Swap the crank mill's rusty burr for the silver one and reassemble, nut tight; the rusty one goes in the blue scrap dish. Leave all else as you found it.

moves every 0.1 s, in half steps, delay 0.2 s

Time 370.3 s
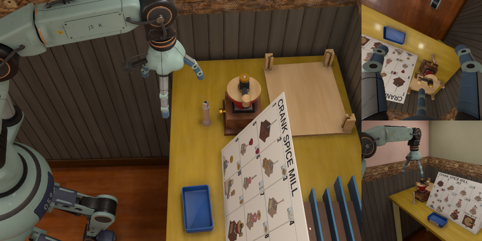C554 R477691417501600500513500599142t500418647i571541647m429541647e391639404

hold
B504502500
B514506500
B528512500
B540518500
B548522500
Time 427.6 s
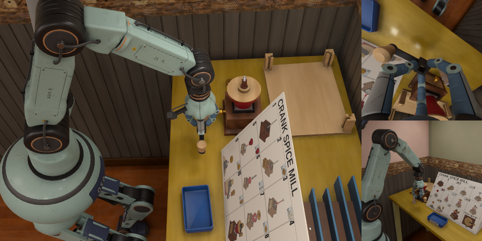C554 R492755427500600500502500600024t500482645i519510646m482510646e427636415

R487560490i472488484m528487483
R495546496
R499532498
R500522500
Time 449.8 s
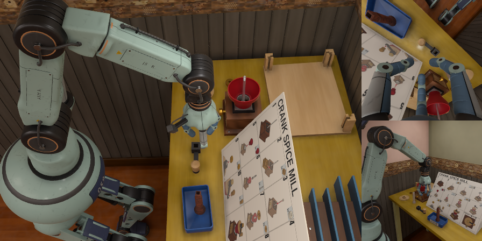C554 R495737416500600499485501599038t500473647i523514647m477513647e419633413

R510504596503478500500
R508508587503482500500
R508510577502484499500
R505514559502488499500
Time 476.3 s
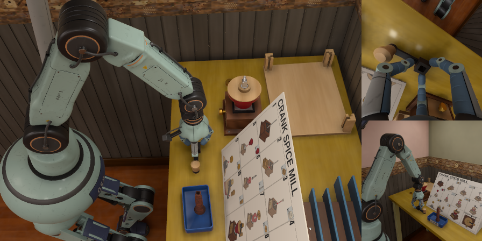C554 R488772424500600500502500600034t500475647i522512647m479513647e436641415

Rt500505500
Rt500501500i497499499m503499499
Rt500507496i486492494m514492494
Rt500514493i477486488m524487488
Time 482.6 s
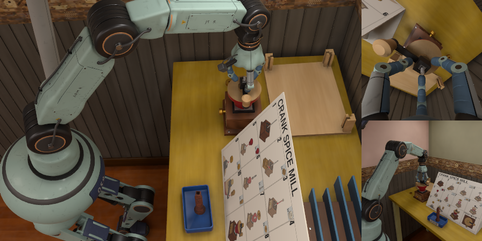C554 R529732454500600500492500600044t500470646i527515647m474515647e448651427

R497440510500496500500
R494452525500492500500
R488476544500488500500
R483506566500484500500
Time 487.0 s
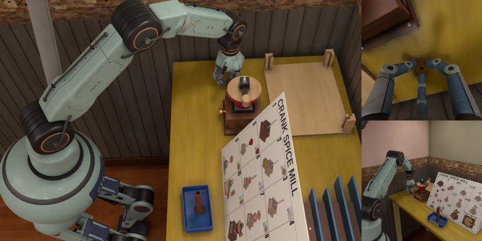C554 R520774491500600500440500580024t500480647i516509647m481511647e457668448

R500486500i477487485
R502468499500496500500
R500448497500490500500
R501428492500480500500
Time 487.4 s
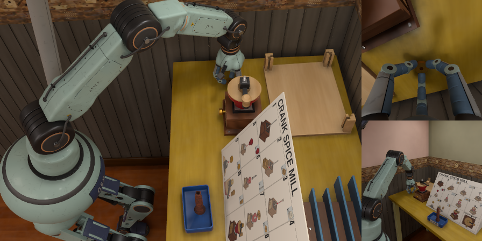C554 R520772491500600500440500580022t500481646i516509646m482510646e457668448

R503412485500468500500
R506406478501460502500
R507408470501456502500
R510410460500454500500
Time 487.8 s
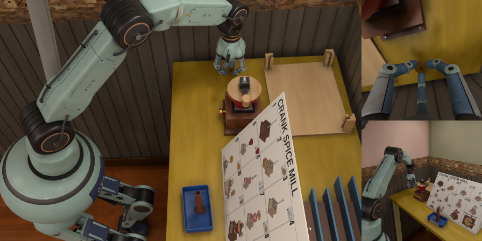C554 R520755488500600500426500567022t500481646i516509646m482510646e453661445

R510414454500450500500
R514418449500450500500
R514422442500450500500
R514428436500452500500
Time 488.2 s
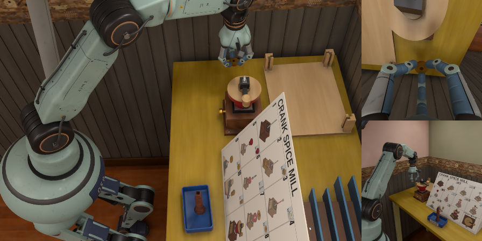C554 R523733478500600500405500532022t500481646i516509646m482510646e448653437

R516434432498454501500
R516450432498460501500
R517468437500468500500
R513490447500476500500
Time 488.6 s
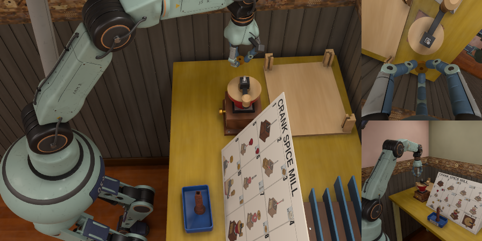C554 R526719463500600500400500498022t500481646i516509646m482510646e446649430

R509514463500484500500
R506524478500488500500
R501520492
R500512497499498498500
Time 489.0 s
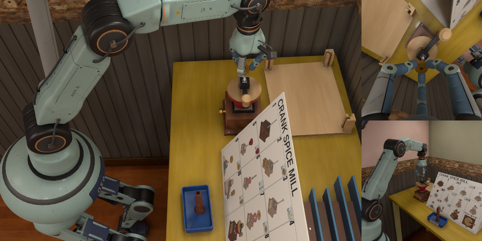C554 R528720454500600500401500484022t500481646i516509646m482510646e446649427

R500504500499498498500
hold
R500500500
hold
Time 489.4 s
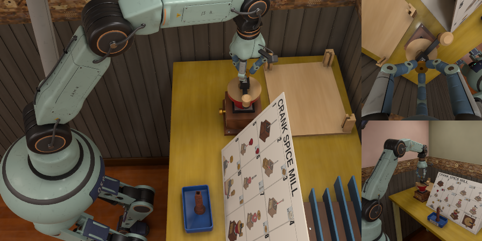C554 R528722454500600500402500482022t500481646i516509646m482510646e446649426

hold
R498504501
R498508501
R500508500
R500508500
R500510500
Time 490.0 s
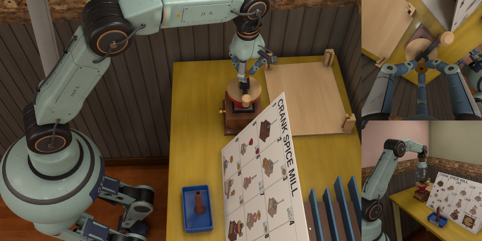C554 R528723454500600500402500482022t500481646i516509646m482510646e446649427

R500510500
hold
hold
hold
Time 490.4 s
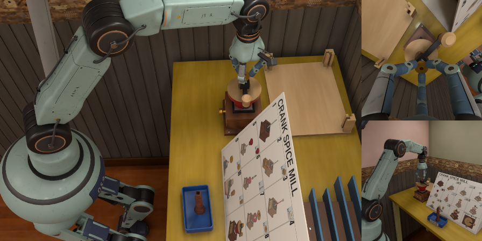C554 R528725454500600500402500482022t500481646i516509646m482510646e446649426

R498504501
R498506501
R501508502
R501508502
hold
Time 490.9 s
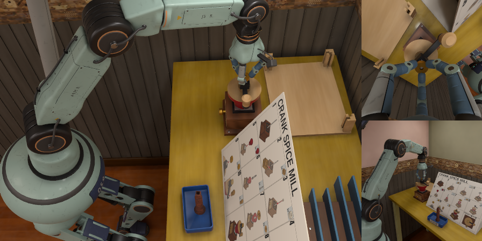C554 R528726454500600500402500482022t500481646i516509646m482510646e446649426

hold
R500506503501544502500
R500506503500588500500
R500506500498604501500t500517491m521485486
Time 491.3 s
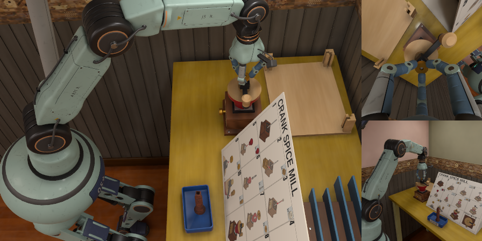C554 R528726454500600500400500495022t500481646i516509646m483511646e446649426

R501506502498606501500
R501506502500606500500
R501506502500606500500
R501506502498604501500
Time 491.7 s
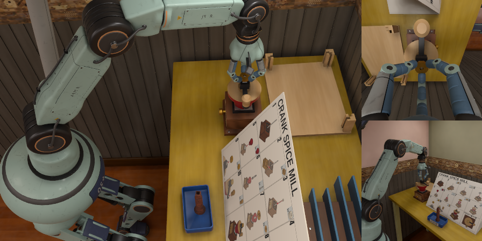C554 R527726454500600500426500568022t500481646i516509646m483510646e446649427

R503506500498606501500
R503506500500606500500
R503506500500606500500
R502506499500606500500
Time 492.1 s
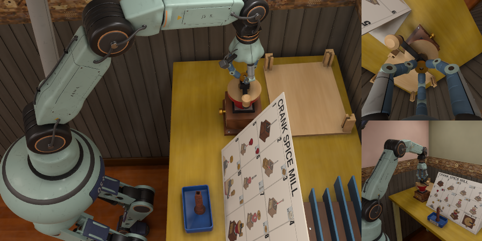C554 R527726454500600500497500600022t500481646i516508646m483510646e446649427

R502506499500606500500
R502506499498606501500
R502506499498606501500
R502506499500604500500
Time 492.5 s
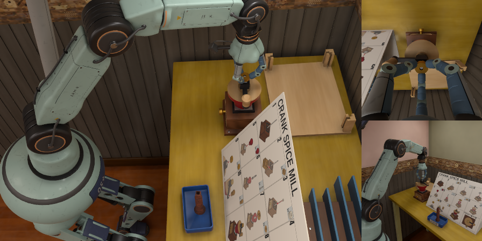C554 R527726454500600500569500572022t500481646i516508646m483510646e446649427

R502506499500604500500
R500506497498606501500
R500506497498608501500
R500506497498604501500
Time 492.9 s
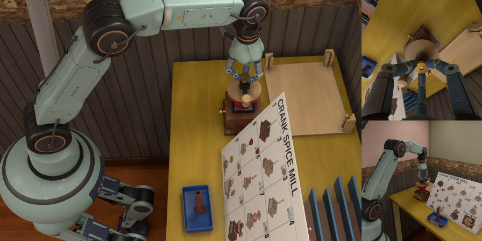C554 R527726454500600500599500511022t500481646i516508646m483510646e446649427

R500506497498604501500
R499506498498608501500
R499506498498606501500i476489485m521486487
R499506498498604501500
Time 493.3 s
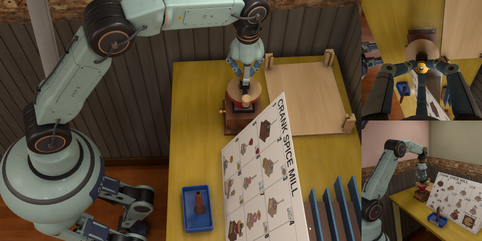C554 R528726454500600500571500429022t500481646i516508646m483510646e446649427

R499506498498606501500
R499506498498608501500
R497506500497606500500
R497506500497606500500
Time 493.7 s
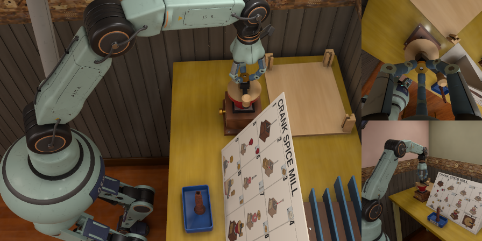C554 R528726454500600500499500400022t500481646i516509646m482510646e447649427

R498506501500606500500
R498506501500606500500
R498506501498598501500
R498506501498562501500
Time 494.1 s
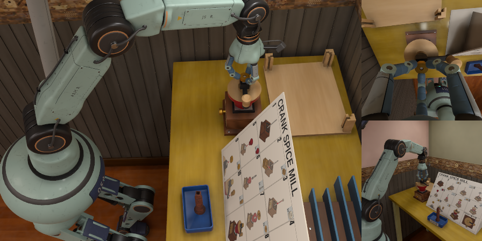C554 R528726454501600500428501431022t500481646i516509646m482510646e446649426

hold
R500506503500504500500
hold
Rt500514494i482490490m516489491
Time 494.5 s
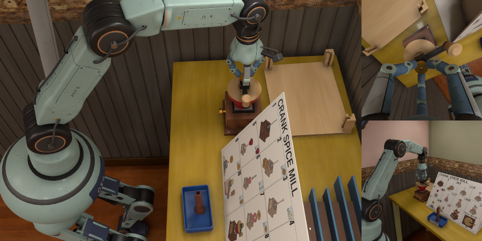C554 R528726454501600500412500453022t500481646i516509646m482510646e446649427

Rt500505498i494497497m506496497
Rt500499500i501500500m499500500
Rt500497500i502501500m498501500
R500506500t500495500i503502500m496502500
Rt500493500i506504500m495503500
R500502500t500495500i506504500
Rt500498501i504503501m498502501
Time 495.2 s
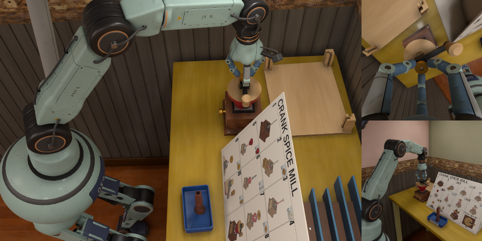C554 R528727454500600500412500453030t500476646i519511646m479511646e446649427

R500500500500492500500
R500500500501456502500
R500500500501418502500
R500500500502400499500i499499500
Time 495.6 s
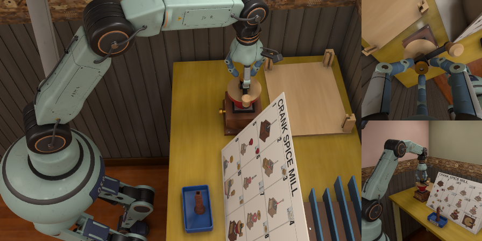C554 R528727454500600500415500447039t500473647i524514647m476514647e446649427

R500500500502396499500
R500498500500396500500
R500498500500394500500
R500500500500394500500
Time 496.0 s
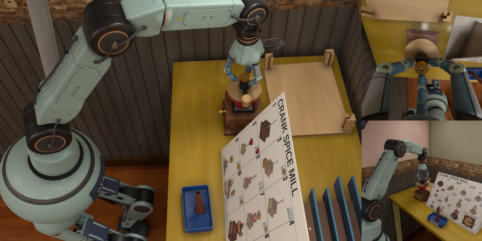C554 R527727454500600500465500406039t500473647i524514647m476514647e446649427

R500500500502396499500
R500500500503396500500
R502500499501396502500
R502500499500396500500
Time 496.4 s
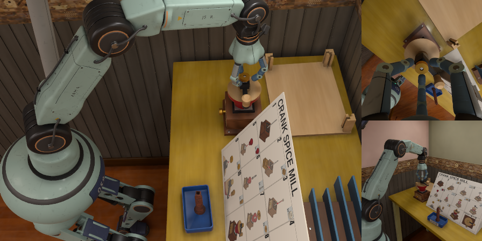C554 R528727454500600500543500410038t500473647i523513647m476514647e446649427

R500500500500394500500
R498498501500396500500
R500500500502396499500
R500500500503394500500
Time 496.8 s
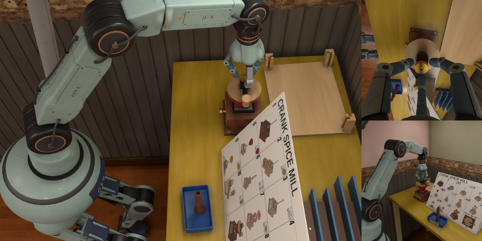C554 R528727454500600500597500477038t500473647i523513647m476514647e446649427

R500500500500394500500
R500500500500396500500
R500498500500396500500
R502498499500396500500
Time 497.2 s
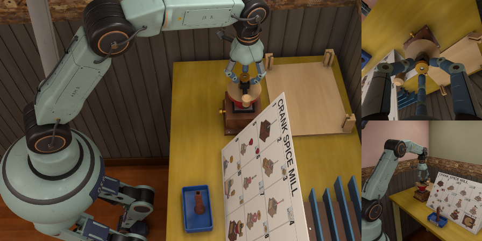C554 R528727454500600500589500545038t500473647i523513647m476514647e446649427

R500500500500394500500
R500502500500396500500
R500500500503396500500
R500500500503396500500
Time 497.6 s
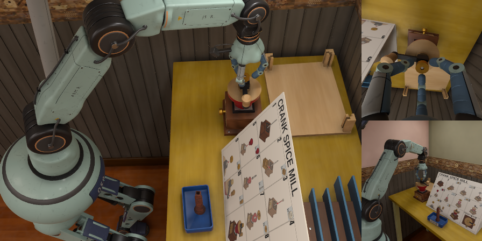C554 R528726454500600500529500596038t500473647i523513647m476514647e446649427

R500500500500396500500
R501498502500396500500
R501498502500394500500
R500500500502394499500
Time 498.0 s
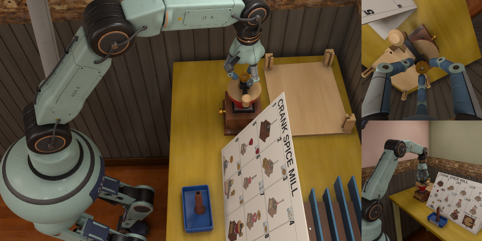C554 R528726454500600500444500583038t500473647i523513647m476514647e447649427

R499500498502396499500
R499500498500396500500
R500500500500402500500
R501500502500440500500
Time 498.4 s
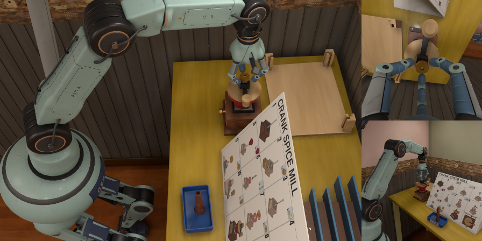C554 R528726454500600500402500517038t500473647i523513647m476514647e446649427

R500500500
hold
hold
Rt500506500i495497500m504497500
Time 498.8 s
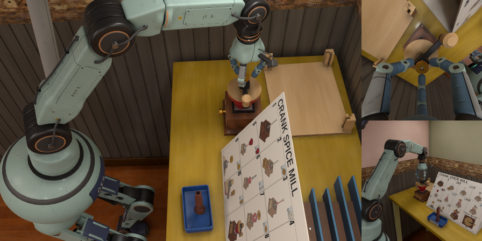C554 R528726454500600500402500481038t500473647i523513647m476514647e446649427

hold
Rt500506500i495497500m505497500
Rt500506500i495497500m505497500
Rt500503500i495497500m505497500
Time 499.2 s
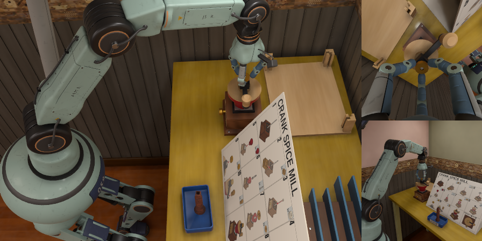C554 R528726454500600500402500481028t500478647i519511647m480511647e446649427

Rt500503498i496498498m504498498
Rt500507496i491495495m509495495
Rt500511494i486492491m514492492
R500500500500506500500t500511495i486492492
R500500500500544500500
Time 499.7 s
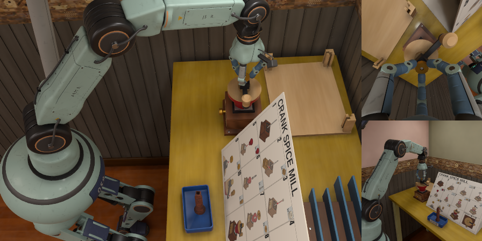C554 R528726454500600500402500481024t500480646i517510647m481510646e446649427

R500498500500584500500
R500498500500602500500
R500500500500602500500i485494493
R500498500500604500500
